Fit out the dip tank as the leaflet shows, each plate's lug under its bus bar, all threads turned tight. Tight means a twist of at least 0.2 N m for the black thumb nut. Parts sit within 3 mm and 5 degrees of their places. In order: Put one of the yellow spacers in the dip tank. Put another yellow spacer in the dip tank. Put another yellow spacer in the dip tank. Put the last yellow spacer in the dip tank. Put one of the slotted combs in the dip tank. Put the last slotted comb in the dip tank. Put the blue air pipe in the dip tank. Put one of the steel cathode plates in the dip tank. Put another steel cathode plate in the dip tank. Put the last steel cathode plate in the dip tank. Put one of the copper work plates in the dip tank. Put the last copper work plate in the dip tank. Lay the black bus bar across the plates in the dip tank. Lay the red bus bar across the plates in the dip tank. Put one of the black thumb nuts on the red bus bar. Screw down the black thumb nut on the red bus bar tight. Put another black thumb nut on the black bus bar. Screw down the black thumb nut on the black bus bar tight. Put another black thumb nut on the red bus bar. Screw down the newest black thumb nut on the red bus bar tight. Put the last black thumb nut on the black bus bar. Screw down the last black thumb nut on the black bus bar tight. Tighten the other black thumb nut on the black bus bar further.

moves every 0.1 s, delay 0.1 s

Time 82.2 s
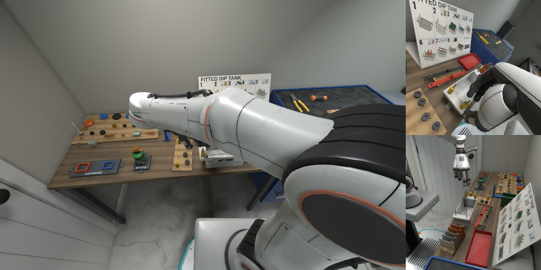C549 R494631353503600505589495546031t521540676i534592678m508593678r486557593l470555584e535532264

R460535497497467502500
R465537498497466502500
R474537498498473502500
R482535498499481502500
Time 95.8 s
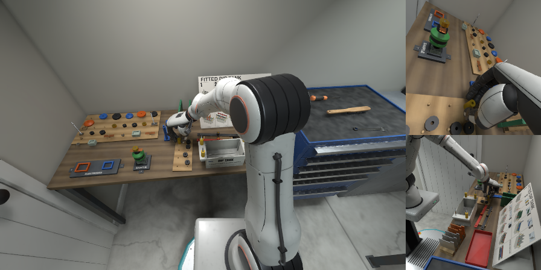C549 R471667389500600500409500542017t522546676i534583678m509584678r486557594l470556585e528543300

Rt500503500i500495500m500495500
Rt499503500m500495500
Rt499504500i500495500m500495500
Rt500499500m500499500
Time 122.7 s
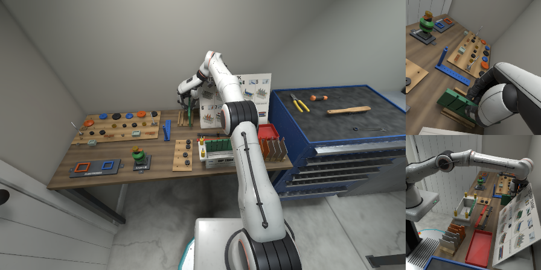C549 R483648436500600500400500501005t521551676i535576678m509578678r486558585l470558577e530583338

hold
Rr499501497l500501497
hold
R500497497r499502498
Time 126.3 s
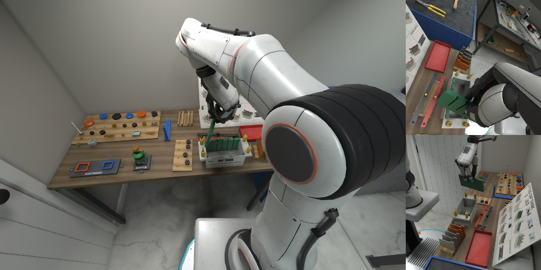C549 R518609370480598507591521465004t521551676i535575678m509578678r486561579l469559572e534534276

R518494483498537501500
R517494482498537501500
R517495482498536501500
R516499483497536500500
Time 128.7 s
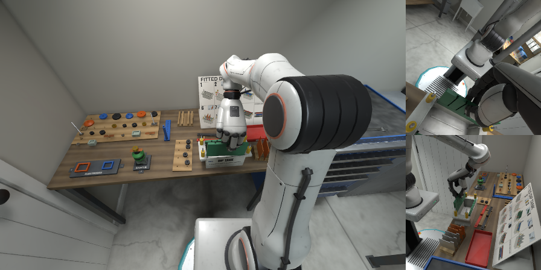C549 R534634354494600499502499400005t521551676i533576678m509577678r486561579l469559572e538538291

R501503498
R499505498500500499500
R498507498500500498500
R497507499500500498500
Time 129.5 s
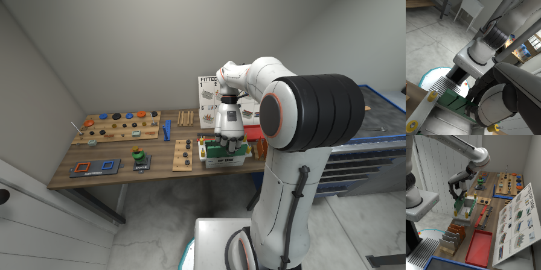C549 R533639354498600499503500400005t521551676i533576678m509578678r486561579l469559572e537538292

hold
hold
R501504499
R501510499500500500500
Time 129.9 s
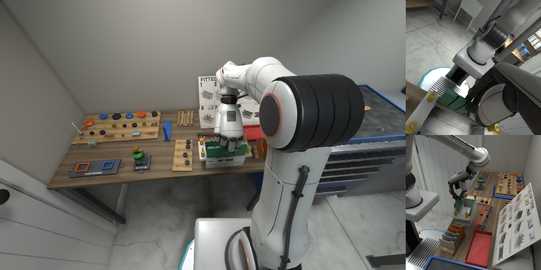C549 R533639354498600499502499400005t521551676i533576678m509578678r486561579l469559572e537538292

R501517499
R500519499
R501518499
R501515499500500501500
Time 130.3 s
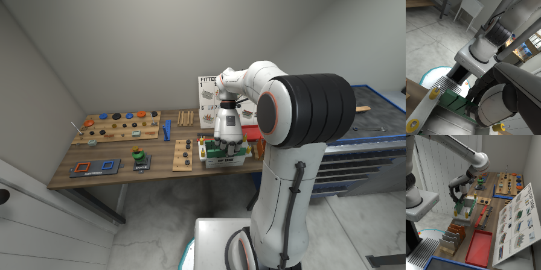C549 R533646354499600499502499400005t521551676i533576678m509578678r486561579l469559572e537540295

R501511499
R500507499
R500503499
hold
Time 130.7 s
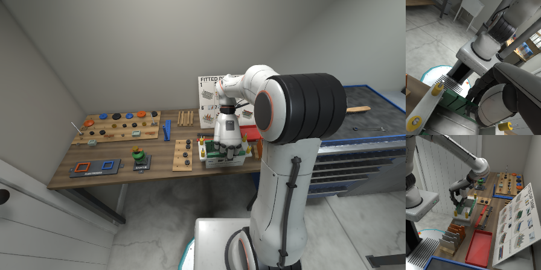C549 R533651354498600499502499400005t521551676i533576678m509577677r486561579l469559572e537541297

hold
Rt503516495i498490496m499493497
Rt501500500i500499500m500499500
Rt500499500i500501500m500501500
Rt500499500i500502500m500502500
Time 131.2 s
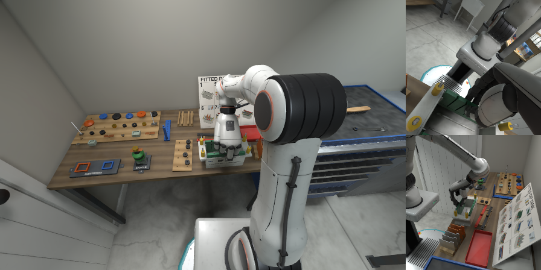C549 R533651354498600499503499400007t521548677i534576678m509577678r486561579l469559572e537541297

Rt500500499i500503500m500503500
Rt500499500i500503500m500504501
Rt501494500i500511500m500512501r500498505l501498504
Rl500498505
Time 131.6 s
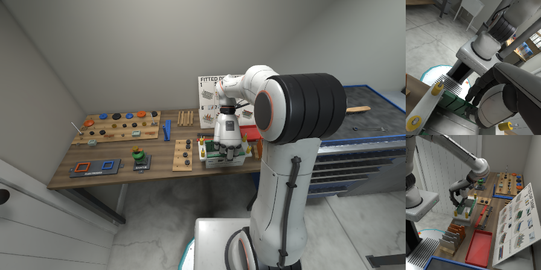C549 R533652354498600499502499400012t521547676i533579678m509581678r486561579l469559572e537541297

Rt500497500m500506500r500498510l501497509
Rt500501500r500498507
R501495499r500500505l500500504
R501486499t500502500r500500503l501500502
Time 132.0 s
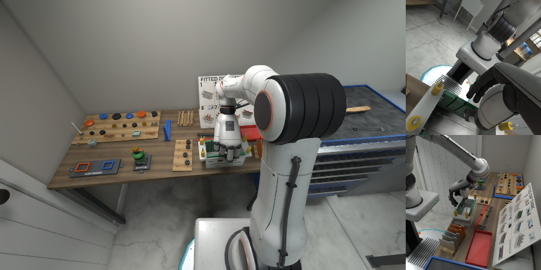C549 R533652354498600499502499400025t521543676i533589678m509589678r486558590l469556581e537541297

R500480501500498500500r500500503l501500503
R498479504500495500500l501500502
R496484509500489499500r500499502l500500502
R493490516499481499500
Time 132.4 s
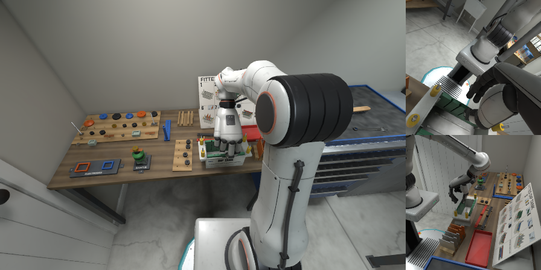C549 R533644356498600499508499400023t521544676i533589678m509589678r486558593l470556584e537540295

R488495521499473499500
R485496525499468499500
R482496526500465499500
R479497525500464499500
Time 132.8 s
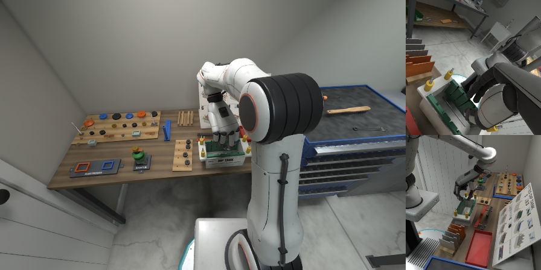C549 R528641364499600497542498409023t521544676i533589678m509589678r486557593l469556585e531542299

R477497523500464499500
R475497522500464499500
R474497520501464499500
R471497518501464499500
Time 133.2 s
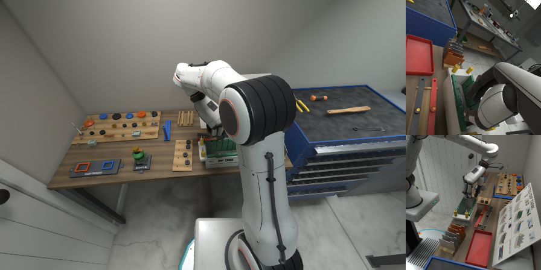C549 R518640375503600496586496449023t521544676i533589678m509589678r486557593l469556585e524545301

R469498516501464499500
R468499514501464500500
R466499512501464500500
R464499510502465500500
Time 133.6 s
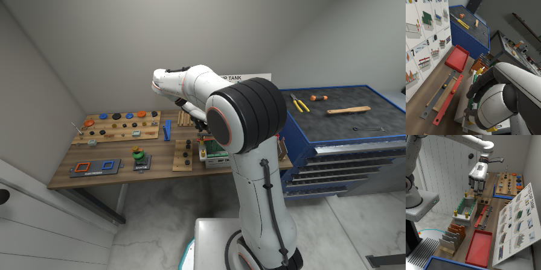C549 R506639382506600497600494495023t521544676i533589678m509589678r486557593l469556585e518544297

R461500509502464500500
R461500508502464500500
R461500507502464501500
R461500507502464501500
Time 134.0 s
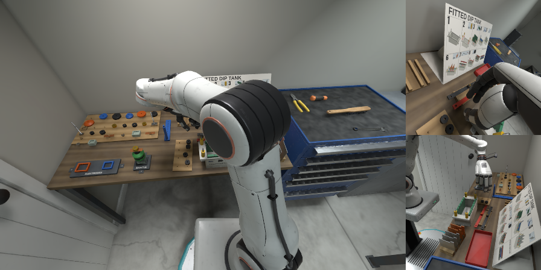C549 R488640388508600502585492552023t521544676i533589678m509589678r486557593l469556585e517541290

R460500507502464501500
R460501507502464501500
R461501507502464502500
R461500507501464502500
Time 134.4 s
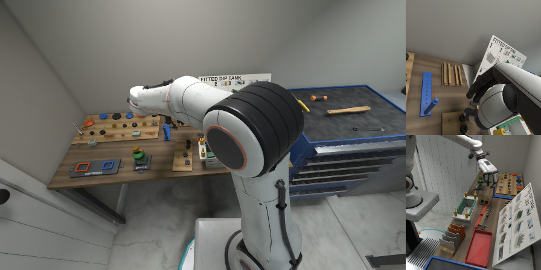C549 R472640392507600506552491585023t521544676i533589678m509589678r486557593l469556585e518539285

R465499507501467502500
R470500506502472503500
R478500504502479503500
R486500502501486502500
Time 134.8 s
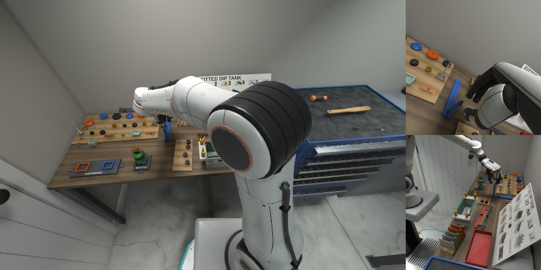C549 R455641396502600510502490600023t521544676i533589678m509589678r486557593l469556585e519539284

R492500501501492502500
hold
hold
R501499499500500501500
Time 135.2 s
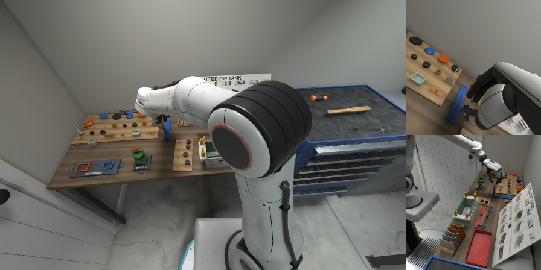C549 R452641396500599511492489599023t521544676i533589678m509589678r486557593l469556585e520539285

hold
hold
R502506500
R503513501500499501500
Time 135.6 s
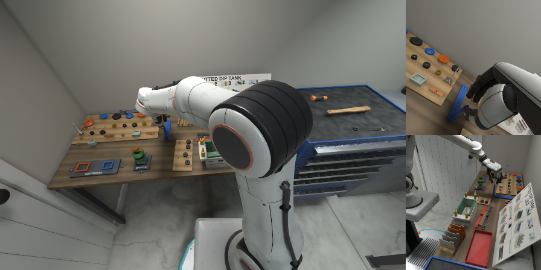C549 R452641397500599511492489599023t521544676i533589678m509589678r486557593l469556585e520539285

R502517501
R502516500
R501515499500500500500
R501512499t500502500i500497500m500498500
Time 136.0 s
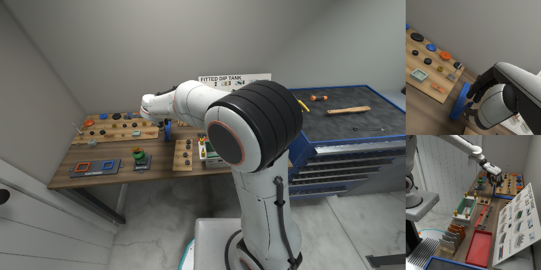C549 R452649397499599510491490599023t521544676i533589678m509589678r486557593l469556585e518540287

R501506499t500504500i500495500m500495500
Rt500504500i500495500
Rt500504500i500495500m500495500
Rt500504500i500495500m500495500
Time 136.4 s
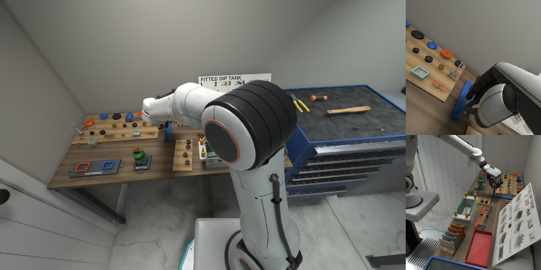C549 R452652397499599510491490599015t522548676i533584678m509584678r486557593l469556585e517540288

Rt500504500i500495500m500495500
Rt500504500i500494500m500495500
R501499499t500504500i500494500m500495500
Rt500499500i500499500m500495500
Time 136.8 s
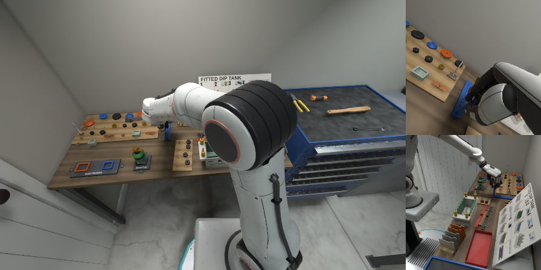C549 R452652397499599510491490599006t522552677i534579679m509579678r486557593l469556585e517540288

Rt500507498i499496498m500497498r500500499l501500499
Rt501516494i498493496m499495496r500500496l501500496
hold
R501498499r500500496l501501496
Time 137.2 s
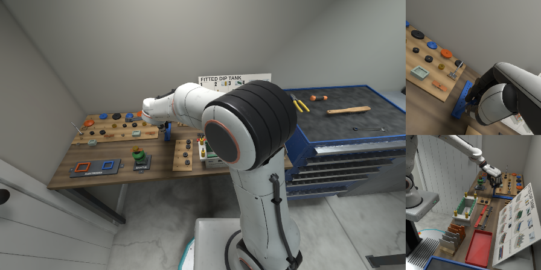C549 R452652397499599510491490599002t521553676i534577678m509578677r486557591l470556582e517540288

R501490499t502513496m500494497r500500496l501501496
R503480498500501500500i498493498r500501496
R507469496500504500500t502514496i498492498r500501496l500501497
R513462493500508500500r500501496l500501497
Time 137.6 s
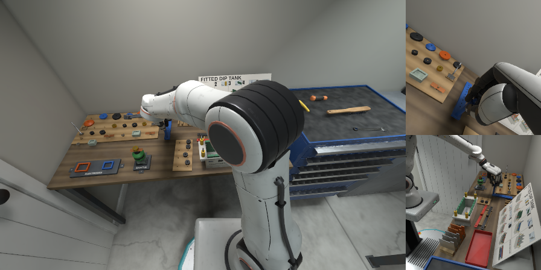C549 R453646396499599510492490599002t521554676i534577678m509578677r486557586l470557578e519539287

R524462487501515500500t502515495i498491497m500493497r500501496l500501497
R534464482501520500500t502517494i498490496m500492496r500501496l500501497
R540465478500524499500t502519493i498489496m499491496r499501497l500501497
R542465477500526499500r499502498
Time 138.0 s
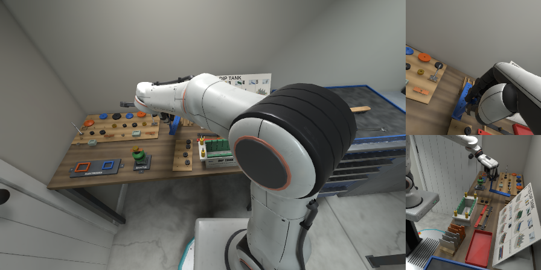C549 R464631391501599512516488598001t521555676i534577678m509578677r486558581l469559574e525535278

R543465477500528498500i497490496
R544466477500529498500m500491496r500502499
R544468476500531498500
R543470476499533498500
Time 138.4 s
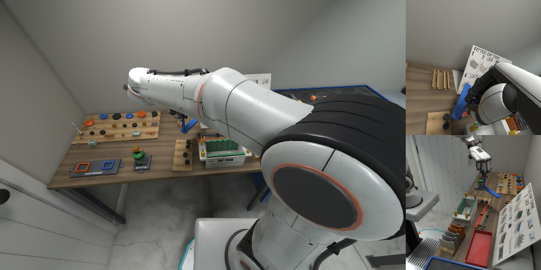C549 R483616380505599512555487583000t521556675i534577678m508577677r486560580l469559572e532533269

R540475478499535497500
R537480479499535497500
R533488481499533497500
R531496483499531497500
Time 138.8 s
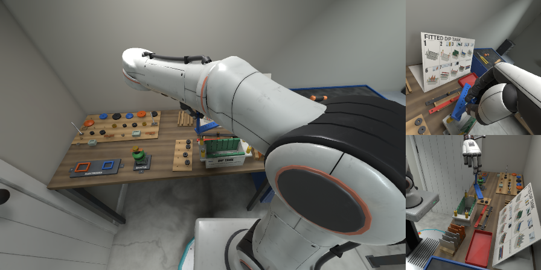C549 R499606370511599508588487545000t521556675i534577678m508577677r486560580l469559572e533533268

R525510487498526498500
R519523490498520498500
R513534493499512498500
R508539496499507498500
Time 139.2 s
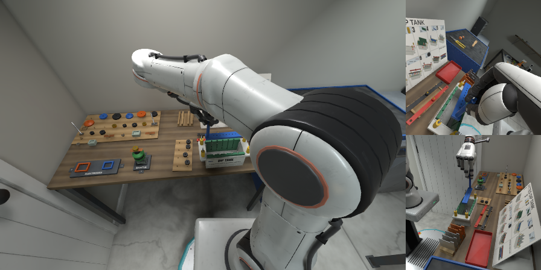C549 R509612365514599503598486513000t521556675i534577678m508577677r486560580l469559572e530534273

R504532498
R502521499
R502509499
R502502499
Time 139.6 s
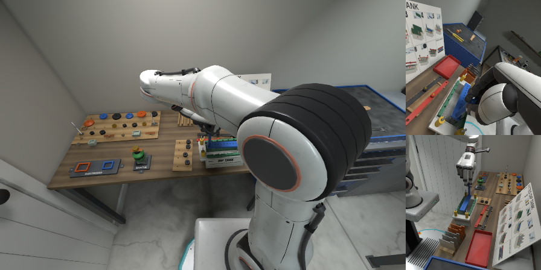C549 R510624364515599501598485509000t521556675i534577678m508577677r486560580l469559572e527535277

hold
Rt502512496i498493497m500494497r499501499
R500499499
R499501498502500499500
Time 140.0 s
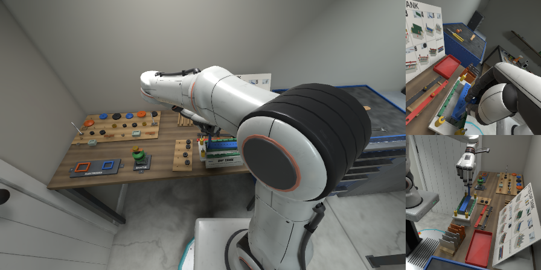C549 R510624364515599501598485509000t521555676i534577678m508577677r486561579l469559572e527535277

R498504498503500498500
R499505498503499498500
R500505499
R501505499500500500500
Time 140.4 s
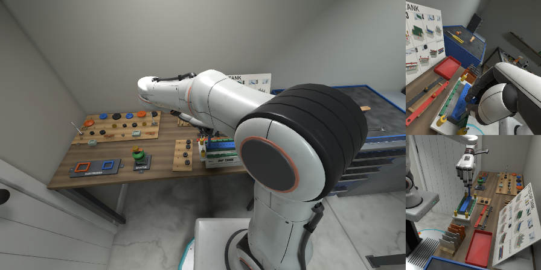C549 R509626364518598505598482509000t522555676i534577678m508577677r485561579l469559572e527535277

R501507500
R501511500
R501516499
R501520499
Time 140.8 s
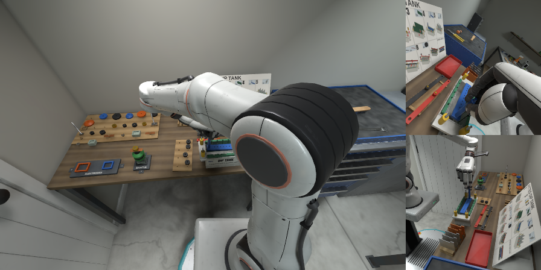C549 R509631364518598504598482509000t522555676i534577678m508577677r485561579l469559572e526535278

R501522499t501513496i498492497
R501523499t502515495i498491497m500493497
R501522499t502517494i497490496m500492496
R502520499t502518494i497489496m500491496
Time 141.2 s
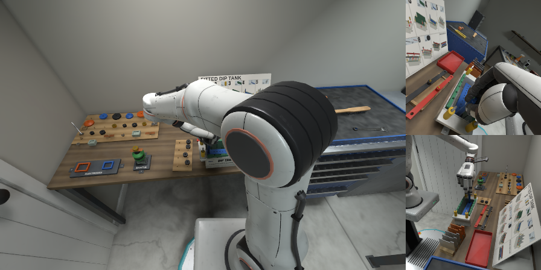C549 R509641364518598504598482509000t522556676i534577678m509577677r485561579l469559572e523537281

R502516499
R501509499
hold
hold
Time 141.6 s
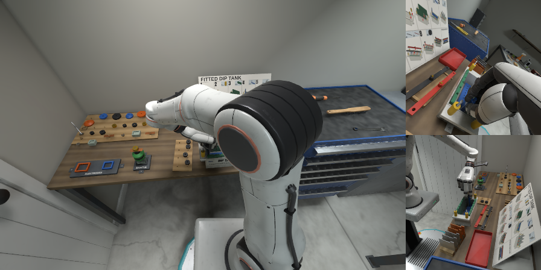C549 R509647364518598504598482509000t522556676i534577678m509577678r485561579l469559572e521538283

Rt501512496i498492497m499493497
hold
R501499500499500500500
R501498500499499500500
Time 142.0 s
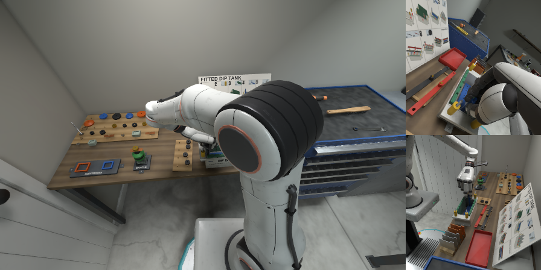C549 R509647364517598504598482509000t522556676i535577678m508577678r485561579l469559572e521538283

R501498500499499500500
R501499500
R501502500
R501504499
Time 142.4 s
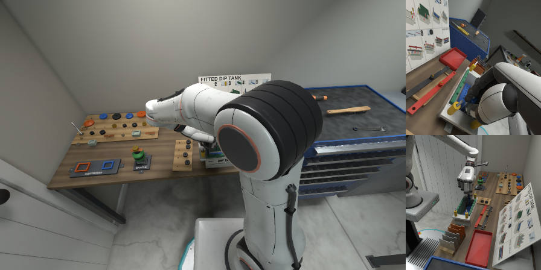C549 R509647364517598503598482510000t522556676i535577678m508577678r485561579l469559572e521538284

R501504499
R501504499
R501504499
R501503499
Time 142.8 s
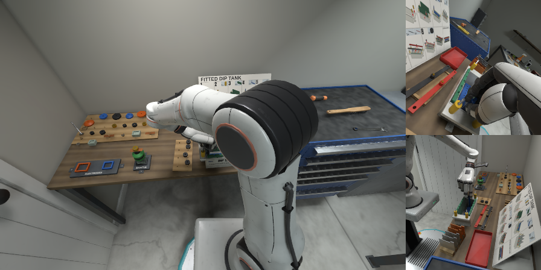C549 R509649364518598503598482510000t522556676i535577678m508577678r485561579l469559572e521538284

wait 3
Rt501510497i498494498m500495498r500500501l500500501
Rt500501499i499501499m501502499r500497504l502497503
Rt500492500i500509500m501509500r500499507l501499506
Rt500489501i500510500m501511500r500498508l501498507
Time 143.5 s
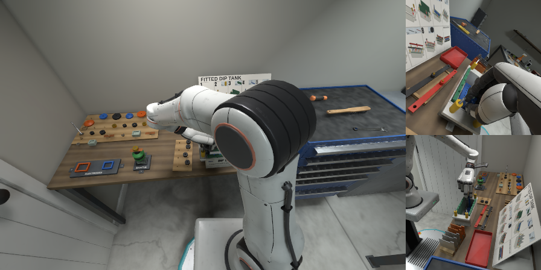C549 R509650364518598503598482510001t522556676i535577678m508577678r485561580l469559573e520538285

Rt500488501i499510500m500510501l500499505
Rt500494501i499506500m500507501r500500503l500499502
Ri499502500m500502500r500500503l500500502
Ri500499500m500499500r500500503l501500502
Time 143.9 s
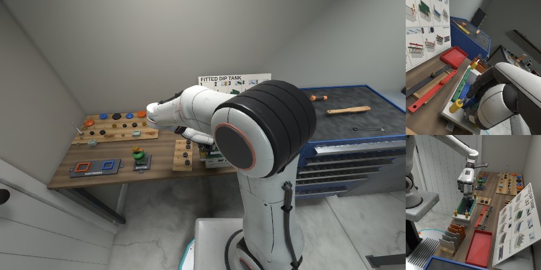C549 R509650364518598503598482510024t521544676i534590678m509590678r486558589l469556580e520538285

R501496499r500500503l501500502
R501488499r500500502l501500502
R501480500r500499502l501500502
R501476500
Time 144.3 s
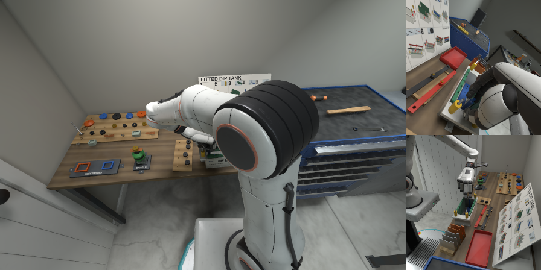C549 R509647364518598503598482510024t522544677i534589678m509589678r486558592l469556583e521538284

R501474500r500499501
R501472499
R501474499
R501479500
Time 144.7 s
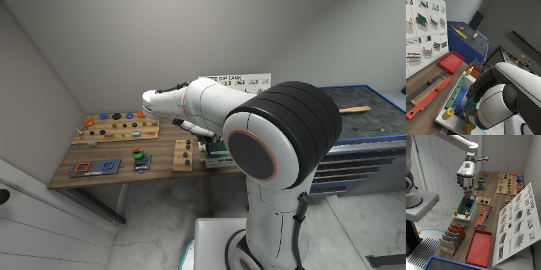C549 R509636364517598503598482510024t522544677i534589678m509589678r486557593l470556584e524536280

R501487500
R501494500
hold
hold
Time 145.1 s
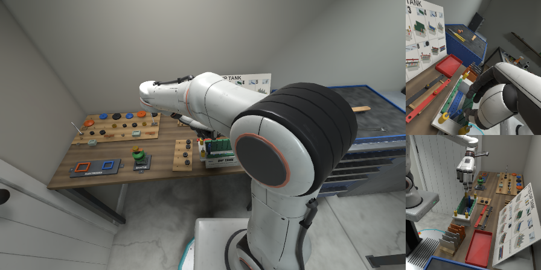C549 R509630364517598503598482510024t522544677i534589678m509589678r486557594l470556584e526535278

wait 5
Rt500499500i500503501m500499499
Rt499487503i498518504m499489492
Rt499467503i495535503m498474466
Rt500452500i493546499m499473443
